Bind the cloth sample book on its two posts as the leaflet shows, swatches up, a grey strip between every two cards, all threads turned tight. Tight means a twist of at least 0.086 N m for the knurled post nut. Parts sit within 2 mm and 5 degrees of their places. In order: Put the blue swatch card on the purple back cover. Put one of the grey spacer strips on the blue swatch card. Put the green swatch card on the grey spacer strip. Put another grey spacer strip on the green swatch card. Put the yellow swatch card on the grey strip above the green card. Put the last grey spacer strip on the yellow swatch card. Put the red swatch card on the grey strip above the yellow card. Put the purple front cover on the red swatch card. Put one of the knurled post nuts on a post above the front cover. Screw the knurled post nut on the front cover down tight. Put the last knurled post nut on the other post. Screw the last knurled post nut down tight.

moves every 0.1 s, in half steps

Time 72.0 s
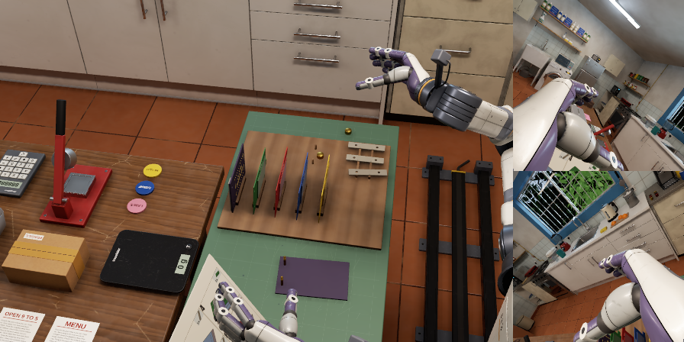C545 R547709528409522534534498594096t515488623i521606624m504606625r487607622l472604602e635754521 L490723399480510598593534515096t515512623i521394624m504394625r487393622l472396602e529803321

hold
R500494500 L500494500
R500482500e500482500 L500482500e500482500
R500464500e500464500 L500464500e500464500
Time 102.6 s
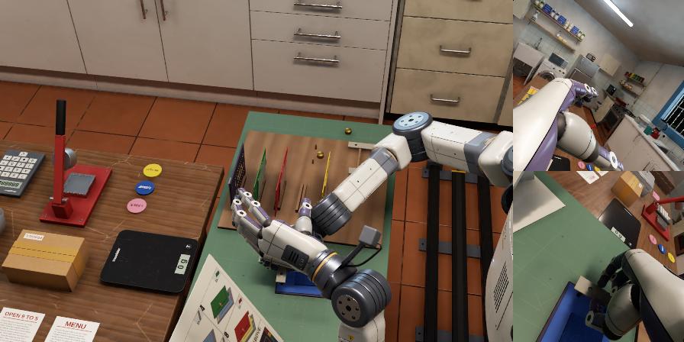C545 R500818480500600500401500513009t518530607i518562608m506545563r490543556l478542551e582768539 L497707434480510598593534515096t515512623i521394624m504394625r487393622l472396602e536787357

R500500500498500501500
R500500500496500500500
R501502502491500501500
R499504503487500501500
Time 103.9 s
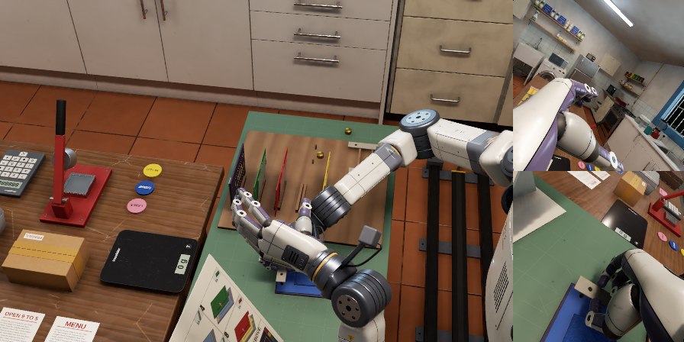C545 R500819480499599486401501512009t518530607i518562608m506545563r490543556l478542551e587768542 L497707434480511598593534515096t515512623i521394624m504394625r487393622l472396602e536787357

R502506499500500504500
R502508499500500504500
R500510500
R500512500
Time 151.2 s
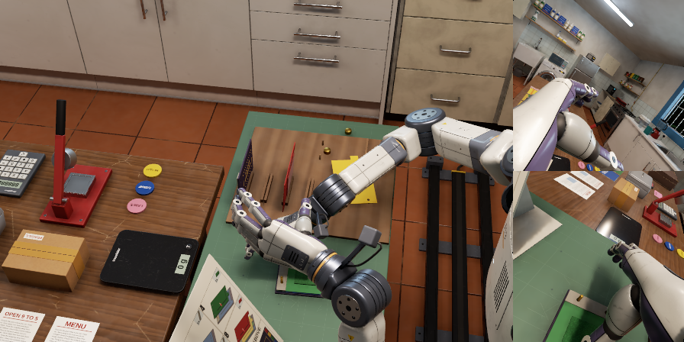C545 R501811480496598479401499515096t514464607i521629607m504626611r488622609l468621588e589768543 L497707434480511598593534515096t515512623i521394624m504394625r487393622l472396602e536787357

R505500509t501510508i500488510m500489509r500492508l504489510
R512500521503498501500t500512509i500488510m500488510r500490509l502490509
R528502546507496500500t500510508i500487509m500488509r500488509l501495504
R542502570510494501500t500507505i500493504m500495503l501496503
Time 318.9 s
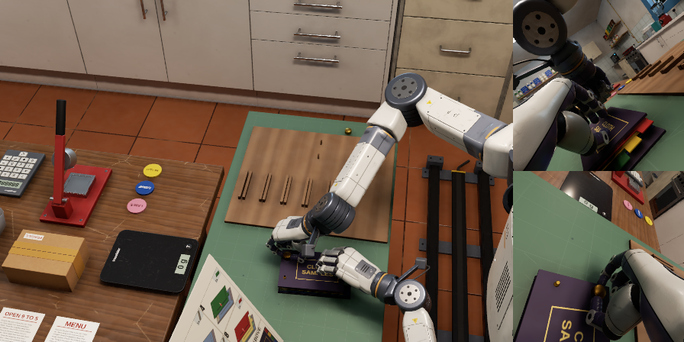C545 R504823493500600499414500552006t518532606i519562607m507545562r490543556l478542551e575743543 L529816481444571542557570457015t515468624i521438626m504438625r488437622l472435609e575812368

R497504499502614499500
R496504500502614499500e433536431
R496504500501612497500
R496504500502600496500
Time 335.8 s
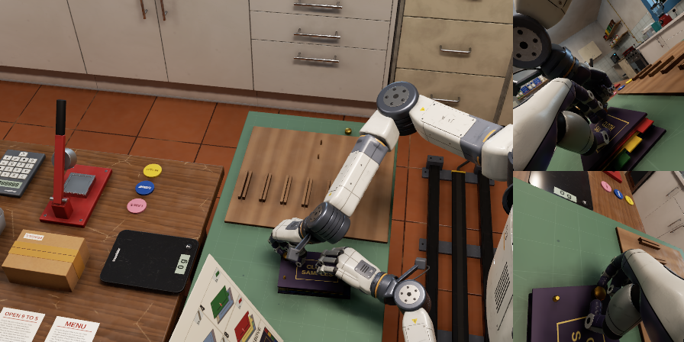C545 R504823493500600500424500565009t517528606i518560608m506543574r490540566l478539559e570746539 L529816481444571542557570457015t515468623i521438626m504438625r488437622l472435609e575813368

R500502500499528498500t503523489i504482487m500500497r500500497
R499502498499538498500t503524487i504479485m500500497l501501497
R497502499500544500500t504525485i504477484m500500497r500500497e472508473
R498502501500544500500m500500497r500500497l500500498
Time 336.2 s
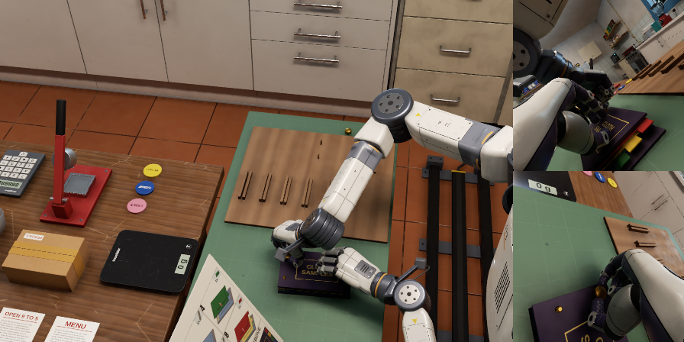C545 R504823492500600500442500582006t515531606i519561608m506543571r490540563l479540556e566748535 L529816481444571542557570457015t515468623i521438626m504438625r488437622l472435609e575813368

R498502501500544500500m500500497l500500498 Lt498525502
R498502501502544499500m500500497r500500497l500500498
R498504501502544499500
R500504500499544498500t506524484i505476483m500500497r500501497l500501498
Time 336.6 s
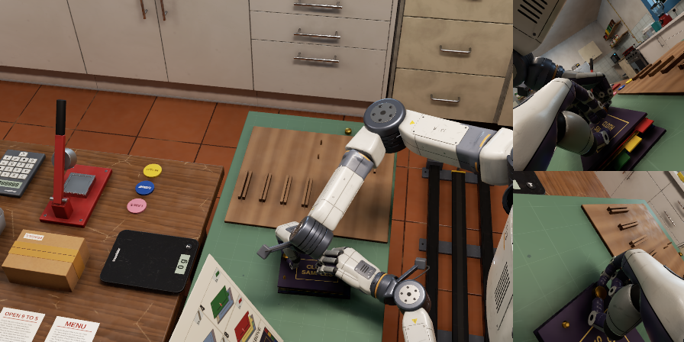C545 R504823492500600500470500595005t515532607i518561608m506543567r490540559l479540554e562751530 L529816481444571542557570457015t515468623i521438626m504438625r488437622l472435609e575813368

R500504500499544498500 L497522499
R500504500500544500500e482510474
R500504500500542500500t507524484m500501498r499501498l500501498 Lt497524503
R500504500500528500500
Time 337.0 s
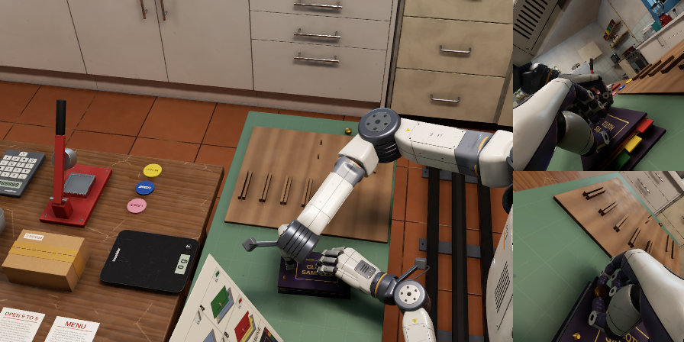C545 R504822492500600500500500600005t514532607i519561608m506544565r490541557l478541552e558754525 L529816481444571542557570457015t515468623i521438626m504438625r488437622l472435609e575812368

R500504500499512498500
hold
hold
Rt506519489i503481488r500501500
Rt502507497i501493497
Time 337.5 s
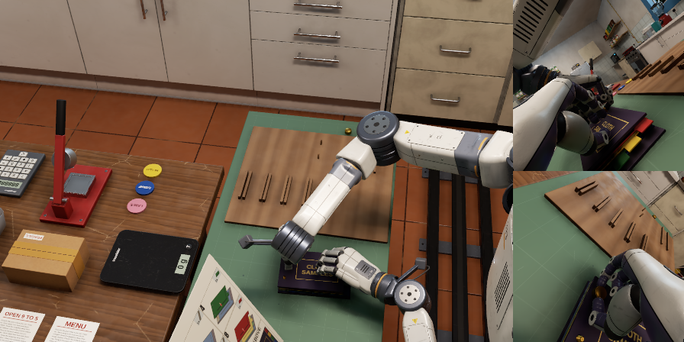C545 R504823492500600500506500600006t514532607i519561608m506544563r490542556l478542551e558754524 L529816481444571542557570457014t515467623i521438626m504438625r488437622l472435609e575812368

Rt500499500i500501500r500499500
R498504501t500496501i500503500r500499500 Lt498525503
Rt499494501i499505500
Rt500491500i498508499m500499505r500500503l500499504
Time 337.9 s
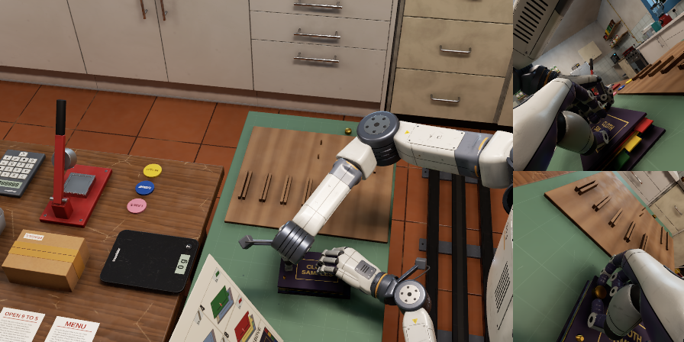C545 R504823492500600500506500600010t514529607i519564608m506544563r490541556l478542551e558754524 L529816481444571542556570457014t515467624i521438626m504438625r488437622l472435609e575812368

Rt502492500i498508499m500499507r500499503l500499503
Rt503494499i498505499m500499507r500499507l501498506
Rt503497499i499500500m500500506l500499503
R498500501t502499499i500498500l500500503
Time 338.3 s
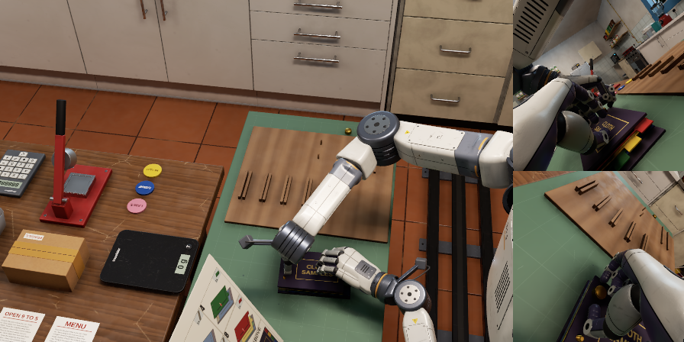C545 R504823492500600500506500600021t517521607i517571607m506543571r490540562l478539556e558754524 L529816481444571542556570457014t515467624i521438626m504438625r488437622l472435609e575812368

R498496501t500503500m500500503r500500502l500500502
R497488502t500504500r500500502 Lt499525503
R497478502r500500502
R497464502l501500501 Lt499525502
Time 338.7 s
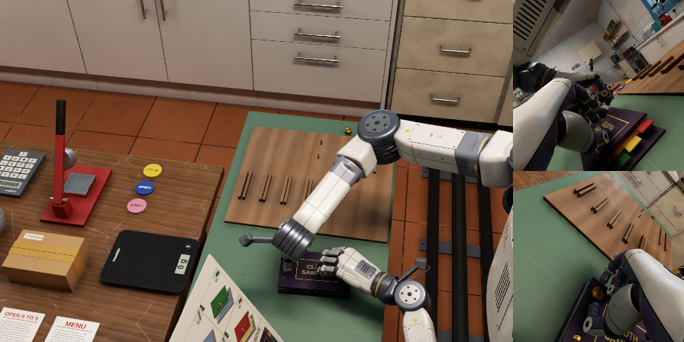C545 R504820492500600500506500600017t517524606i517569607m506543574r490540565l478539558e558753524 L529816481444571542556570457014t515467624i521438626m504438625r488437622l472435609e575812368

R498456501r500500501e495466508
R498464501e495462508
R497474502e496470505
R497488502e496482500
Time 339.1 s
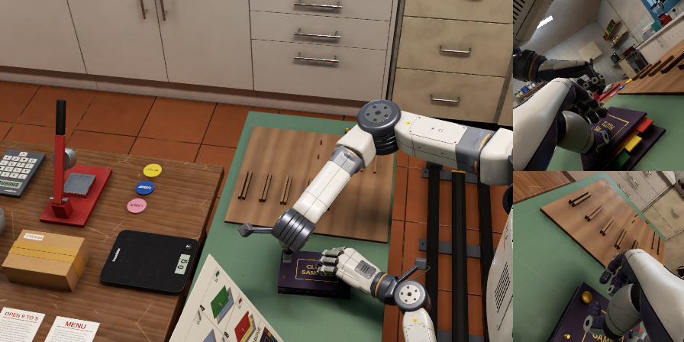C545 R504812492500600500506500600016t517525606i517569607m506543574r490540566l479539559e557747526 L529816481444571542557570457014t515467623i521438626m504438625r488437622l472435609e575812368

Lt498526503
R498502501
hold
hold
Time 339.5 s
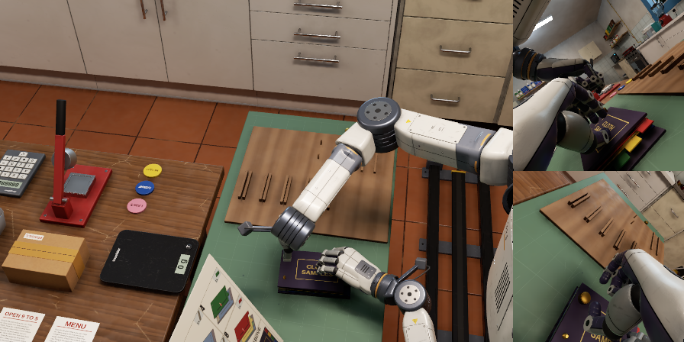C545 R504811492500600500506500600016t517525606i517569607m506543574r490540566l479539559e557746526 L529816481444571542556570457014t515467624i521438626m504438625r488437622l472435609e575813368

R503504517500496500500e507488512
R510504536500490500500e520476530
R521506566500482500500e541470552 Lt498526502
R534508592499476498500e568474574 L496524500
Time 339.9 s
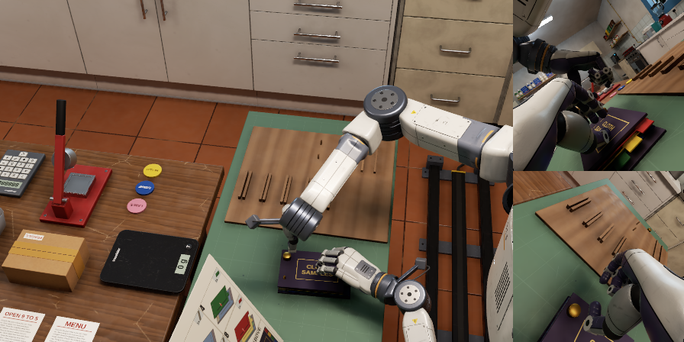C545 R508812501500600500496500600016t517525606i517569607m506543574r490540566l479539559e561742531 L529816481444571543556570457014t515467624i521438626m504438625r488437622l472435609e575812368

R543510614499470498500e591478585
R547510624498466501500
R548510630500464500500 Lt498526501
R549508627500466500500
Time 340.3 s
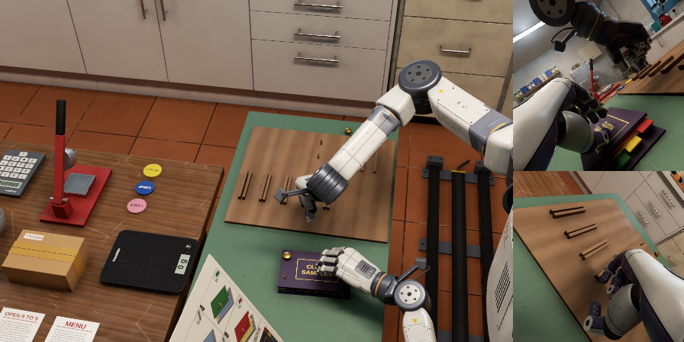C545 R517814526500600500473500596016t517525606i517569607m506543574r490540566l479539559e583738549 L529816481444571542557570457014t515467624i521438626m504438625r488437622l472435609e575812368

R550510629500466500500
R549510627500466500500
R549510627500464500500
R550510629500464500500
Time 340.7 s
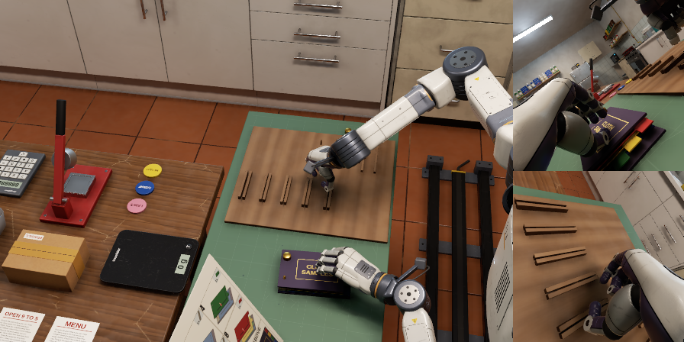C545 R528815552501600500449501586016t517525606i517569607m506543574r490540566l479539559e610736558 L529816481444571542557570457015t515468623i521438626m504438625r488437622l472435609e575812368

R550510629500464500500 Lt499525503
R548510630500466500500
R549510627498466501500
R549510627498466501500
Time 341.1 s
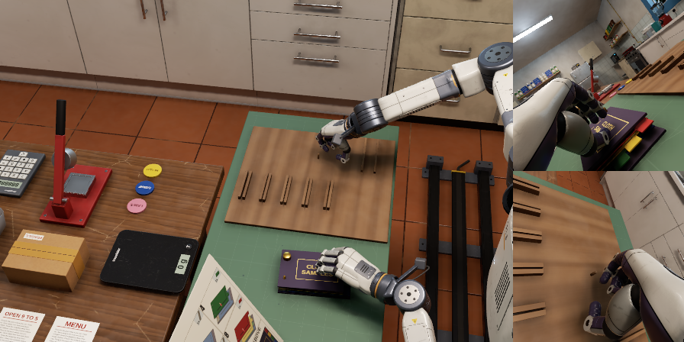C545 R537817575501600500432501573016t517525606i517569607m506543574r490540566l479539559e630734559 L529816481444571542556570457015t515468623i521438626m504438625r488437622l472435609e575812368

R546510619500466500500
R542510612500468500500
R535508600501472502500
R532508593501476502500
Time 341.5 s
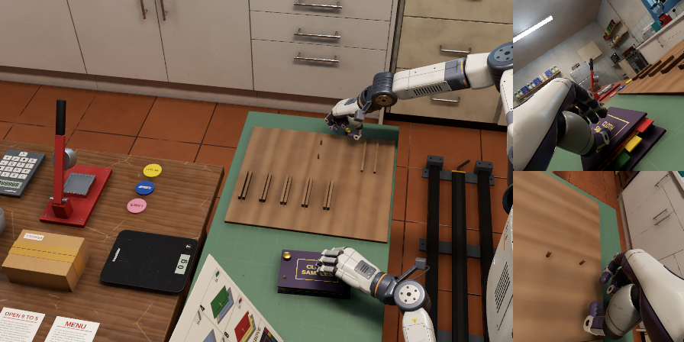C545 R546818598501600499417501556016t517525606i517569607m506543574r490540566l479539559e635734558 L529816481444571542556570457015t515468623i521438626m504438625r488437622l472435609e575812368

R528506581500478500500 Lt499524504
R522504564500482500500
R514504543500486500500 Lt499523503
R505504523
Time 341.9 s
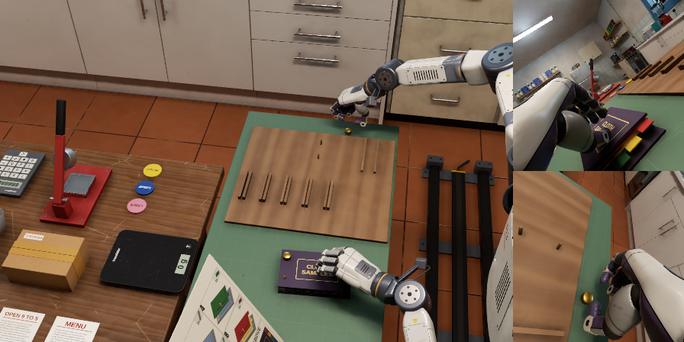C545 R552819612500600499411500546016t517525606i517569607m506543574r490540566l479539559e632735558 L529816481444571542556570457014t515467624i521438626m504438625r488437622l472435609e575812368

hold
hold
R498504501
hold
R498504501500498500500 Lt498525503
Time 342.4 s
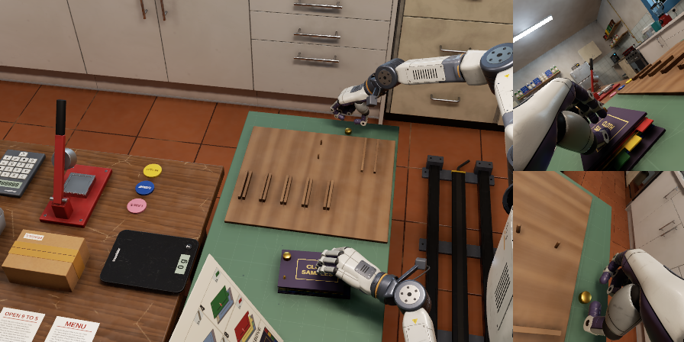C545 R552819613500600500410500545016t517525606i517569607m506543574r490540566l479539559e632735558 L529816481444571542557570457014t516467624i521438626m504438625r488437622l472435609e575812368

R498506501500494500500
R498508501500486500500
R497512502500476500500 Lt498525502
R497516502500468500500
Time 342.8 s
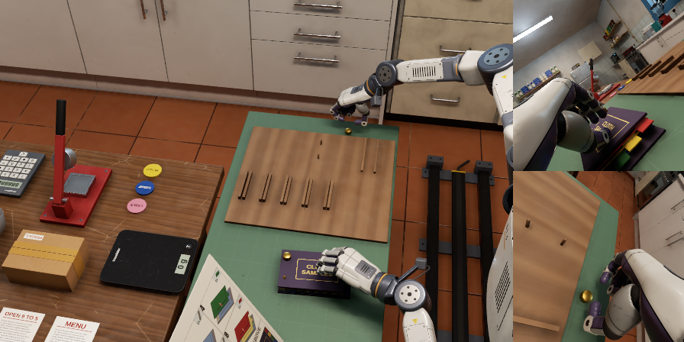C545 R552820613500600500406500533016t517525606i517569607m506543574r490540566l479539559e630736559 L529816481444571542557570457014t515467624i521438626m504438625r488437622l472435609e575812368

R495518503500464500500
R495516503500462500500
R497518502500460500500 Lt498525502
R497518502500464500500
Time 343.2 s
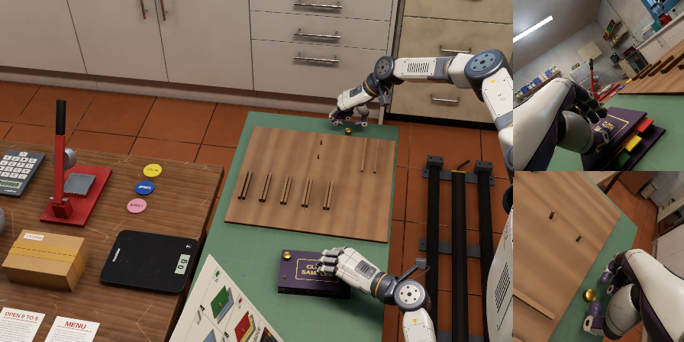C545 R552823613500600500400500507016t517525606i517569607m506543574r490540566l479539559e624739559 L529816481444571542557570457014t515467624i521438626m504438625r488437622l472435609e575812368

R497520502500470500500
R497524502500480500500
R498526501500488500500 Lt498526503
R498526501
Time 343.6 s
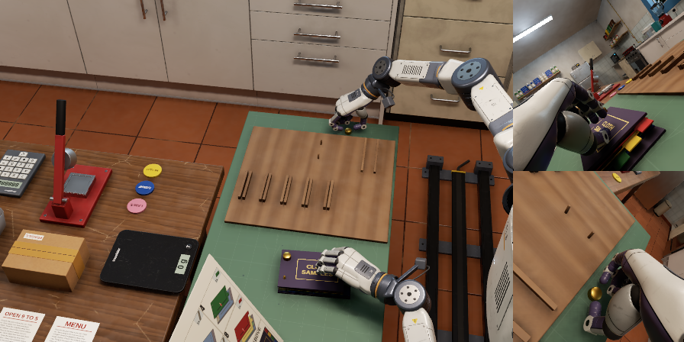C545 R552827613499600500400499494016t517525606i517569607m506543574r490540566l479539559e617744558 L529816481444571542557570457014t515467623i521438626m504438625r488437622l472435609e575812368

R498522501e493520497
R497518502e497516495
R499512503e499512498 Lt497526502
R498508501
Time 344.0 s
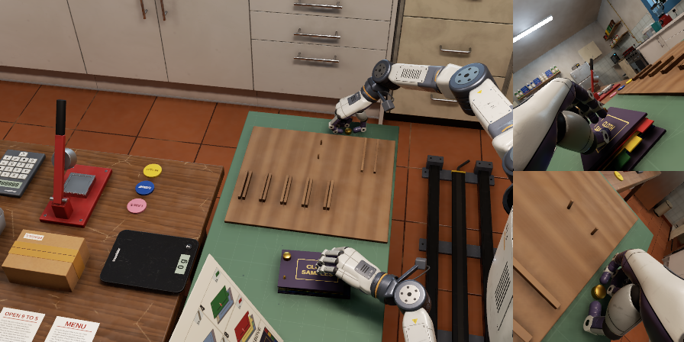C545 R552830613499600500400499494016t517525606i517569607m506543574r490540566l479539559e616747557 L529816481444571542556570457014t515467624i521438626m504438625r488437622l472435609e575812368

hold
Ri500500501
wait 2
Rt500505501i500496501
hold
R498508501i500496500
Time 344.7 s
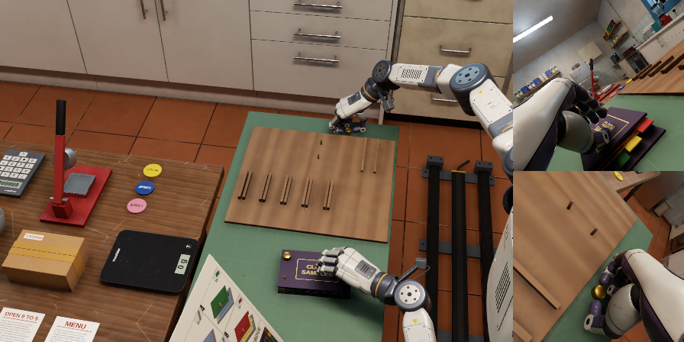C545 R551830613499600500400499494013t517526606i517567607m506543574r490540566l479539559e616748557 L529816481444571542556570457014t515467624i521438626m504438625r488437622l472435609e575812368

Ri500495500
Rt500502500
Rt500497500i501496501
Rt500498500i500500501
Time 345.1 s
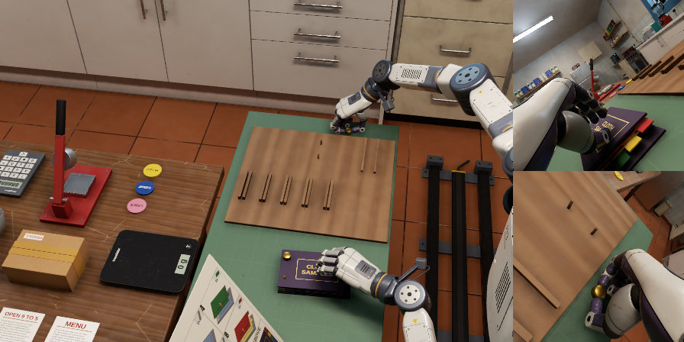C545 R552830613499600500400499494008t517529606i518562607m506543574r490540566l479539559e616748557 L529816481444571542556570457014t515467624i521438626m504438625r488437622l472435609e575812368

Rt500501499i500498499m500500499r500500499
Rt501506498i501495498m500500497r500500497l500500498
Rt501509497i501493497
R498504501t501507498m500500497r500500497l501500497
